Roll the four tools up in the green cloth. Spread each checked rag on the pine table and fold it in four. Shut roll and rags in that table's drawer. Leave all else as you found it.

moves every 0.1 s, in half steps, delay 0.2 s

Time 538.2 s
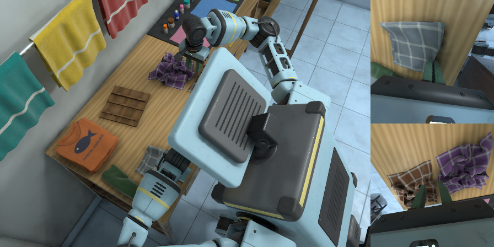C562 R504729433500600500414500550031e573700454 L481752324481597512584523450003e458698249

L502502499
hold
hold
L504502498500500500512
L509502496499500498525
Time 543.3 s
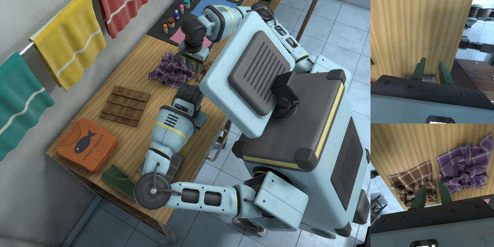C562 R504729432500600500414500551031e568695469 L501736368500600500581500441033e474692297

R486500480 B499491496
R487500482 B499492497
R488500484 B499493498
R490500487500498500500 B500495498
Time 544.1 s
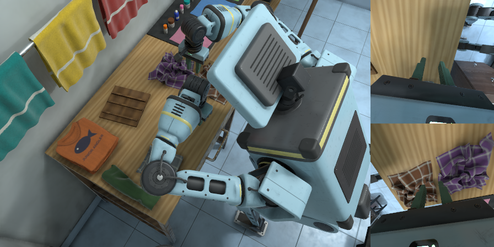C562 R503729433500600500414500550031e568695470 L505737375500600500580500440033e476692304

hold
hold
R500500507500494500500 L497500511500496500500
R499502519500488500503e507496508 L493500527500490500500
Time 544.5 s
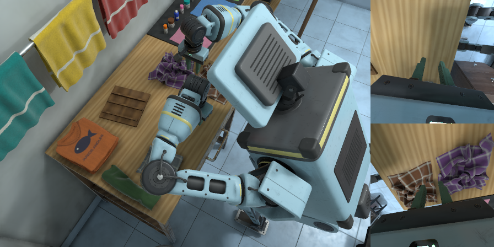C562 R503729433500600500413500550031e567695470 L505736375500600500580500440033e476692304

R499506533500484500500e515494510 L487500549500488500500
R498506543500484500500 L481498567500490500500
R495508551500484500500 L475500580500490500500
R494510557500486500500 L473500588500488500503
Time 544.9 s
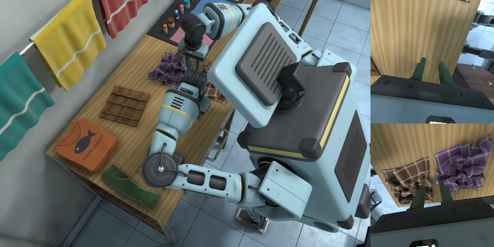C562 R503730439500600500409500541034e570694471 L502736384500600500584500446033e477691312

R495510559500486500500 L473498592500488500500
R496512556500484500503 L473498592501488502500
R496514549500484500500 L474498582501490502500
R494516541500486500500 L475500573501490502500e530494563
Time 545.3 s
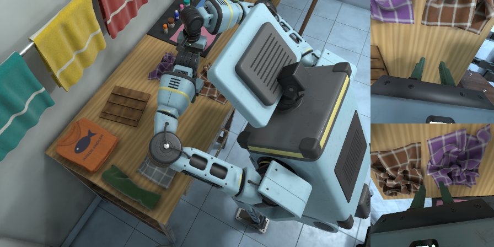C562 R502732451500600500405500530037e573697474 L496736404501600499589499454036e482692330

R493522532500488500500 L478508564503490501500
R495530526501488502500 L479516559503490501500
R494538522501490502500 L480528553500490500500
R494540517500490500500 L481534551500490500500
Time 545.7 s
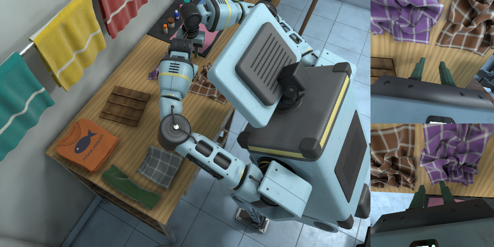C562 R500738460500600500402500519037e574700476 L491739420501600500592499462036e488693342

R495534515500490500500 L486530539501492502500
R496524509500490500500e501504502 L489522525501492502500
R499512503 L495512512
R500504500
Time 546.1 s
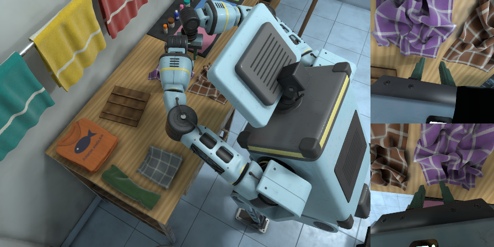C562 R499745462500600500401500513037e574703476 L488744427500600499594500467036e493697351

hold
hold
R500508500500498500497 L497510499
R500518500500496500500 L497522499500500500497
R498528501 L496534500499500498497
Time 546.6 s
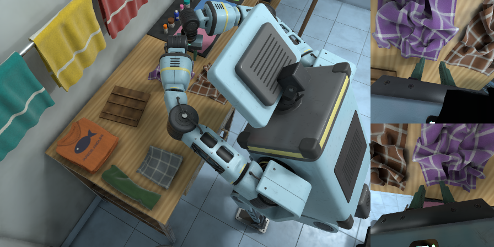C562 R499746462500600500401500511037e574703476 L488745428500600500595500468036e493697351

R498534501499498498500 L497540502
R501532502499496498500 L497536502
R500522500 L498526501e498508497
R500512500 L499514498
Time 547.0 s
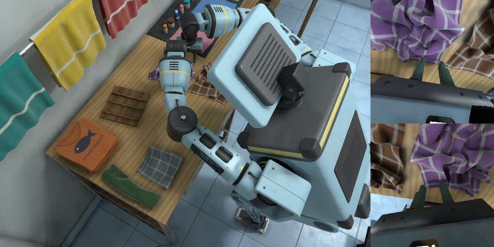C562 R499752463501600500400501509034e574707477 L487753428501600499595499468033e492702351

R500512500501500497497
L500506500499500498500
R503510501499500498490
hold
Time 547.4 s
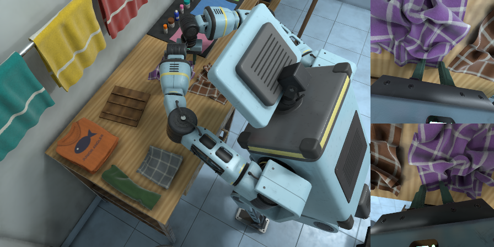C562 R499752463500600500400500508031e574707477 L487754428501600500595499468033e492702351

R503510501501500497510
hold
hold
hold
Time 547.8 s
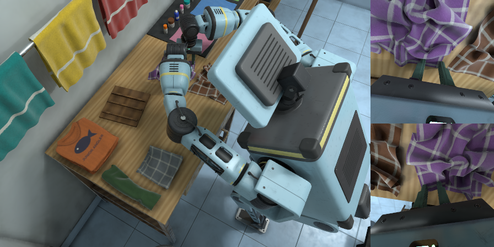C562 R499752463500600501400500508033e574707477 L487754428501600500595499468033e492702351

hold
R498510501498500497495 L497506502499500498495
R494510501 L492506502
R494512501499500498495 L490506503
R491512501 L492506502500500500495
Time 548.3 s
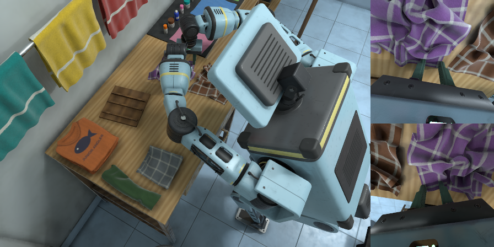C562 R499752463500600500400500508028e573707476 L486754428501600500595499467028e493702352

R492510502501500497495 L492506502
R491512501 L490506503500500500495
R491512501501500497495 L489506504
R489512502499500498500 L489506504499500498495
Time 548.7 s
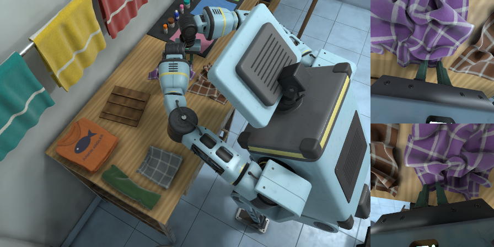C562 R497752463500600500400500508018e572707475 L485754428501600500595499467018e493702352

R494510501499500498496
L497504502500500500496
R500510500499500498497
R500508500 L498504501500500500497
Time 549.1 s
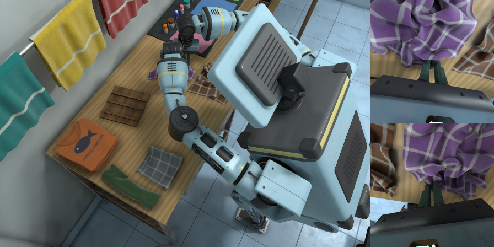C562 R496752463500600500400500508008e571707475 L483754429501600500595499467007e494702353

R500508500501500497497
hold
hold
R500508500499500498505 L499504503500500500497
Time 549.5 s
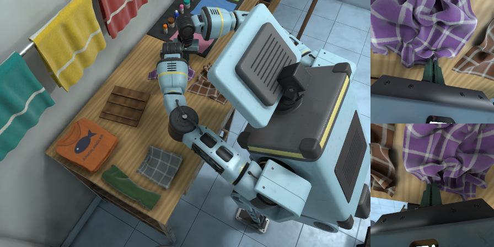C562 R496752463501600500400501508002e571707474 L483754429501600500595499467003e493702353

hold
hold
R501496502500504500500 L499490498500502500505
R502480503500508500500 L496476498
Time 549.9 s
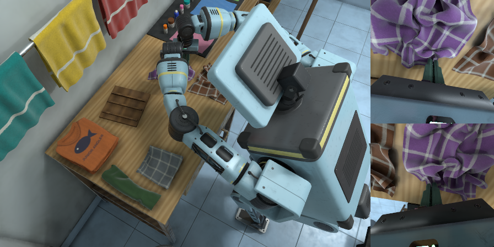C562 R495752463501600500400501508003e570707474 L483754429501600500595499467002e494702353

R505456504500510500500 L495454496500502500500
R505438504500510500500e502462496 L494440494500502500500
R505430504501510502500e502460496 L493432492501502502500
R504432502501508502500e501464495 L493434492501504502500
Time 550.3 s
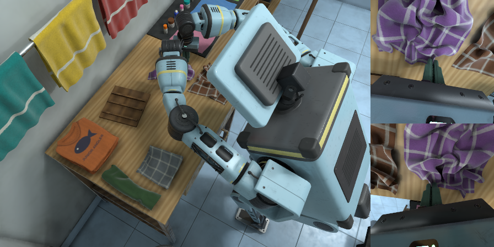C562 R496744464501600500401501515002e571702474 L482745428501600500594499466002e494698353

R502438503502510503500 L489438493502504503500
R500440504502510508500 L487440494504504507500
R500444504503510510500 L483444491504504511500
R500440504506512510500 L481440491504504511500
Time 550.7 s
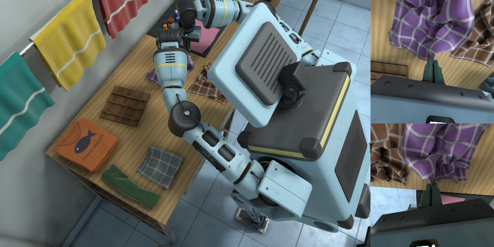C562 R497730464497600501402497522002e572695474 L480731426498600502593503463002e495691351

R500442504506512510500 L480440489505504509500
R500442504504510511500 L478440487505504509500e504464484
R499442503503510510500e509468495 L477442485504506511500e504464484
R499442503505512509500 L477440485504506511500e505468481
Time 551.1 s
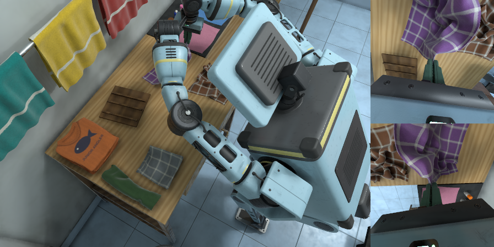C562 R497718465490599505405489529003e574690473 L476720424491599505592510461002e495683348

R498440501506512510500 L480440482506504510500
R500444500504510511500 L481444479506504510500
R497442495504508511500 L480442474506504510500
R492440486504508511500 L480438470504504511500
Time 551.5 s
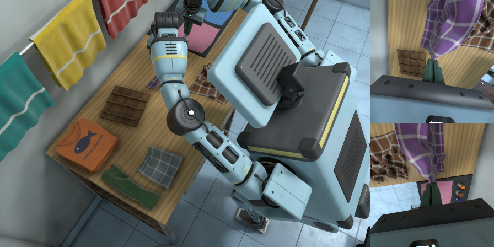C562 R497704466482598510409480537003e575683472 L471705420482598510588520458002e495677343

R487438473504508511500 L480438466504504511500
R482440466504508511500 L479440461504504511500
R479450461504508511500 L476452456506504510500e489474453
R476464456504508511500e486472469 L473464451505504509500e484478442
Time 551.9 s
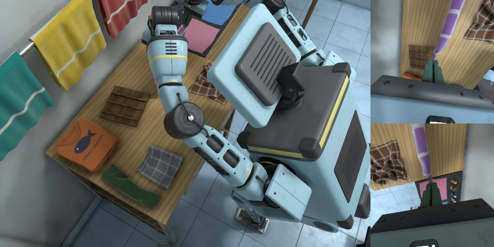C562 R494690461475596515414471541003e573677467 L467691413475596515585529456002e494671336

R473478446e480478466 L468478442501504506500
R470488437501504502500e470484457 L465488432
R463494425e461488446 L458494420500502500500
R457494416498502501500e459488438 L454494414500502500500
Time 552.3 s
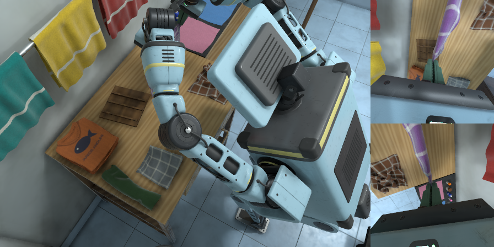C562 R489685449471594518417466544003e568672459 L460686400471594517582534455002e490668323

R458496418498504501500 L456494414498502501500
R464496426 L462494423498502501500
R471498443499504503500 L468498442498502501500
R480500463 L477500460498502501500
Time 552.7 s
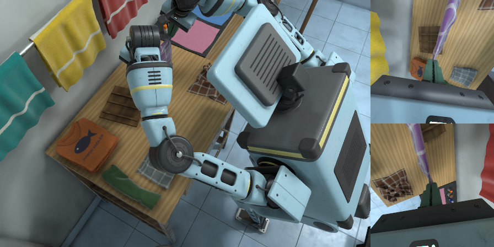C562 R480684431471594517418466546003e559669444 L451685382471594518581534453002e486670308

R491500484 L489500481
hold
hold
hold
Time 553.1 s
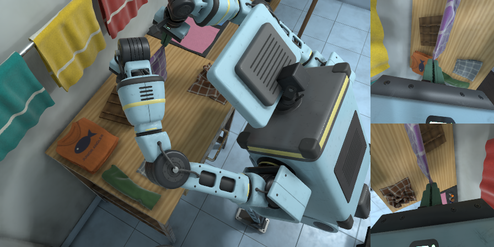C562 R477684426470594517419465547003e557669439 L448685377471594518581534452002e485671304

hold
hold
hold
hold
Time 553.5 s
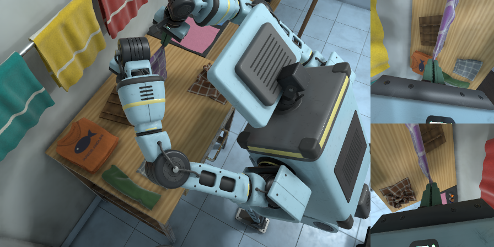C562 R477684426470594517419465547003e557669439 L448685377471594517581534452002e485671304

hold
hold
hold
hold
